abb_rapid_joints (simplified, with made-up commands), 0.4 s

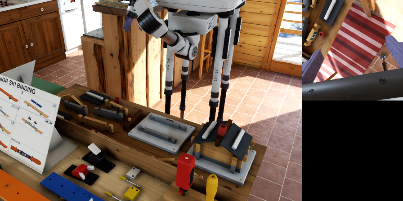R joints 9 123 51 122 67 111 -88, 330 -332 316, 40 -21 -89, -76 -63 -19, 110. Torso joints 575. Base. Camera 1577 511 750, -75 -41 -52, -48 88 0
MoveAbsJ [9.2,122.7,51.4,122.1,66.7,111.1,-87.8], v10, fine, tool0;
g_MoveTo 110.0;
Set_torso [575.0];
Set_base [0.0,0.0,0.0];

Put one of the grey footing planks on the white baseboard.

MoveAbsJ [9.1,122.7,51.3,122.2,66.6,111.1,-87.8], v50, fine, tool0;
Set_base [9.3,-14.7,0.0];
